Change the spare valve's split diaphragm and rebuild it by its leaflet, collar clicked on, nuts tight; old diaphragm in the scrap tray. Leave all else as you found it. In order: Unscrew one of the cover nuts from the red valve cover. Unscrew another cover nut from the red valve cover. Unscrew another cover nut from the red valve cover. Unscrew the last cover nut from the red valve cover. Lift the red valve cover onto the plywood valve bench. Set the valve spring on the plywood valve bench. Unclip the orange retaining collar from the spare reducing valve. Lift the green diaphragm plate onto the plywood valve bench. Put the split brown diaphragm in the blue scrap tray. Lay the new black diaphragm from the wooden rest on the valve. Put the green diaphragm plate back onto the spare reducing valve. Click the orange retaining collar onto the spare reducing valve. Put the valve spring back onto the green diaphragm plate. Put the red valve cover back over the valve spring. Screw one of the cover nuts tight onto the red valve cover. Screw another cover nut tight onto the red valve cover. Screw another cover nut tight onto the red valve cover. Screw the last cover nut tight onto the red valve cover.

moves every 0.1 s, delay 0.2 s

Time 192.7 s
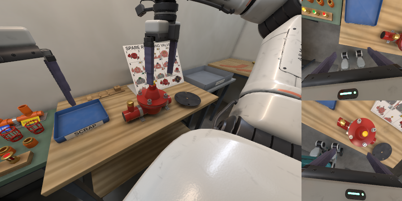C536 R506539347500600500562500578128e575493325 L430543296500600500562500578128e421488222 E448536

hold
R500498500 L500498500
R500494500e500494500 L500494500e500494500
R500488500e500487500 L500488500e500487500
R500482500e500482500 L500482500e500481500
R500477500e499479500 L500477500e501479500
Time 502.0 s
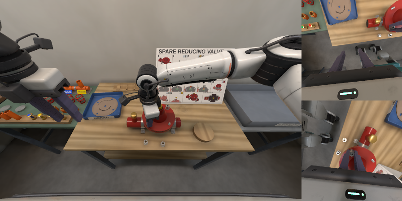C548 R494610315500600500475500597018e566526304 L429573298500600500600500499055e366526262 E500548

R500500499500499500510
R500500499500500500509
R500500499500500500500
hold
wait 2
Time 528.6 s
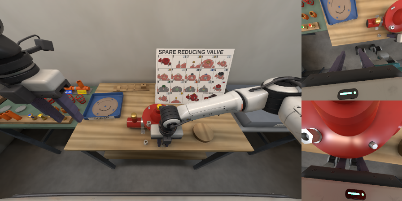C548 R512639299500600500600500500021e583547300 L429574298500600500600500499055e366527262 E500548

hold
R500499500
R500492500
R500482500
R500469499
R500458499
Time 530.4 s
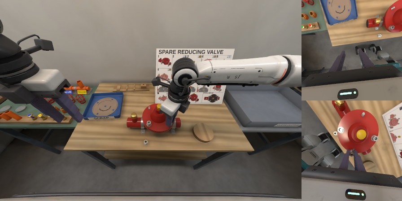C548 R519605313500600500561500579018e592529297 L429573298500600500600500499055e366527262 E500548

R500508501
R500505500
hold
hold
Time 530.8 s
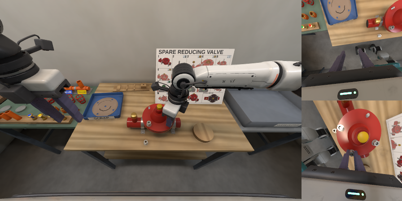C548 R519610315500600499553501585018e592532297 L429573298500600500600500499055e366527262 E500548

hold
R501503500501524500500
R501503500500548500500
R501503500500558500500
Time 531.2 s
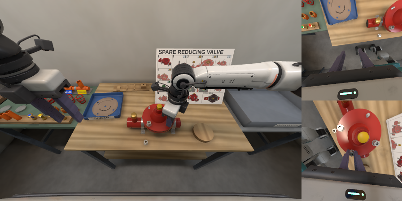C548 R519610315500600500553500585018e592532297 L429573298500600500600500499055e366527262 E500548

R500503499500559500500e500499500
R500503499500558500500
R500503499500558500500
R500503499500559500500
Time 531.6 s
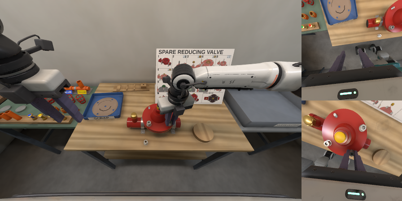C548 R519610315500600500599500513018e592532297 L429573298500600500600500499055e366527262 E500548

R500503499500559500500
R500503499500558500500e500499500
R500503499500558500500
R500503500500558500500
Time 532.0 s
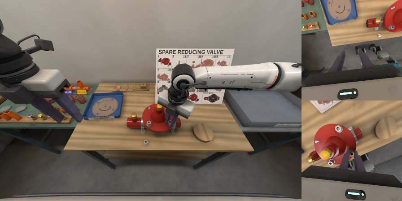C548 R519610315500600500575500433018e592533297 L429573298500600500600500499055e366527262 E500548

R500503500500559500500
R500503500500559500500
R500503500500559500500
R500503500500558500500e500498500
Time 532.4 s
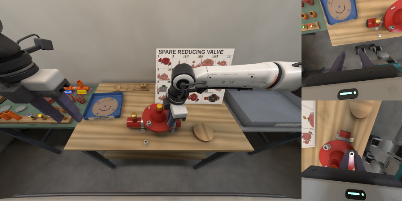C548 R519610315500600500498500400018e592532297 L429573298500600500600500499055e366527262 E500548

R500503500500558500500
R500503500500559500500
R500503500500559500500
R500503500500558500500
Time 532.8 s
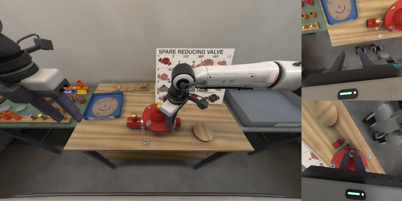C548 R519610315500600500423500436018e592532297 L429573298500600500600500499055e366527262 E500548

R500503500500558500500
R500503500500559500500
R500503500500559500500e500498500
R500503500500559500500
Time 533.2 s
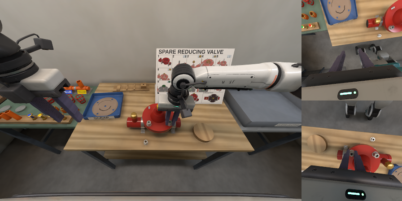C548 R519610315500600500401500517018e592533297 L429573298500600500600500499055e366527262 E500548

R500503500500559500500
R500503500500558500500
R501503500500554500500
R501503500500535500500
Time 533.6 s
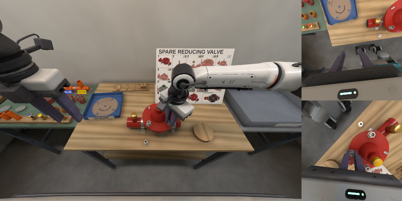C548 R519610315500600500449500586018e592532297 L429573298500600500600500499055e366527262 E500548

hold
R501503500500503500500
hold
R500500500500500500500
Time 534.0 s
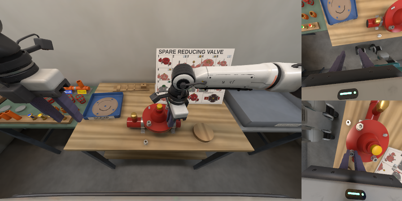C548 R519610315500600500487500599018e592533297 L429573298500600500600500499055e366527262 E500548

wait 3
R500500500500500500510
R500500500500500500509
hold
hold
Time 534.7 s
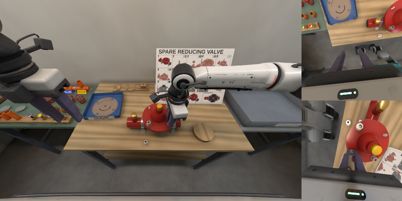C548 R519610315500600500488500599018e592533297 L429573298500600500600500499055e366526262 E500548

R500500500500498500500
R500501500500481500500
R501502500500458500500
R501502500500446500500
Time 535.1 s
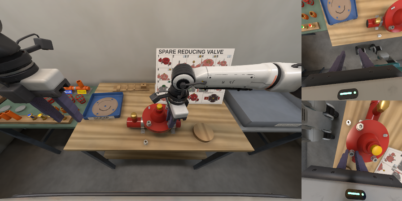C548 R519610315500600500483500599027e592533297 L429573298500600500600500499055e366526262 E500548

R500501500500443500500
R500500500500442500500e500497500
R500500500500441500500
R500500500500441500500
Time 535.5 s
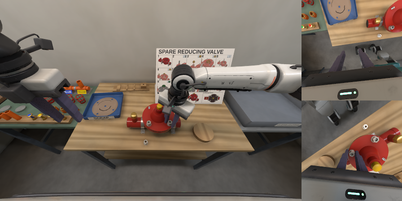C548 R519611315500600500418500557027e592534297 L429573298500600500600500499055e366526262 E500548

R500500500500442500500
R500500500500442500500
R499500500500442501500e499497500
R499500500500442501500
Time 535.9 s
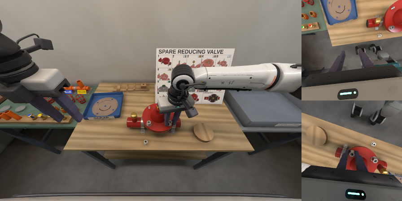C548 R520611315501600500404500473027e592533297 L429573298500600500600500499055e366526262 E500548

R500499500500442500500
R501500500500441500500
R500500500500441500500
R500500500500442500500
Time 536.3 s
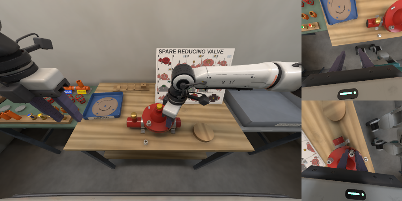C548 R519610315500600500459500409027e592532297 L429573298500600500600500499055e366526262 E500548

R500500500500442500500e500497500
R500500500500442500500
R500500500500442500500
R500500500500442500500
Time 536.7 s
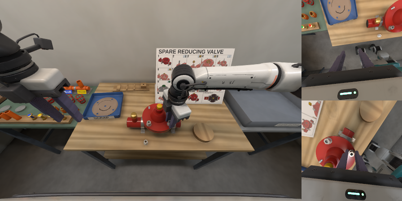C548 R519611315500600500543500410027e592533297 L429573298500600500600500499055e366527262 E500548

R500500500500442500500
R500500500500442500500
R500500500500441500500e500498500
R500500500500441500500
